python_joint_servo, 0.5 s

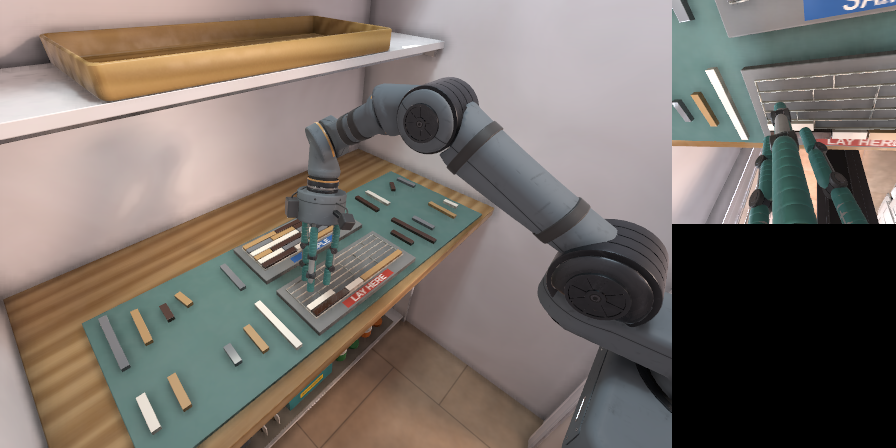R joints -9 7 58 67 -4 80 -61, 629 128 70, -20 29 -94, 49 -80 -35, 41. Torso joints 750. Camera 256 472 612, 54 -58 -61, -71 -70 4
arm.servo_j([-0.157, 0.121, 1.007, 1.172, -0.066, 1.394, -1.072])
arm.gripper.move(0.041)
torso.move(0.750)

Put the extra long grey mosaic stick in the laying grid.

arm.servo_j([-0.269, 0.198, 0.989, 1.265, 0.217, 1.191, -0.751])
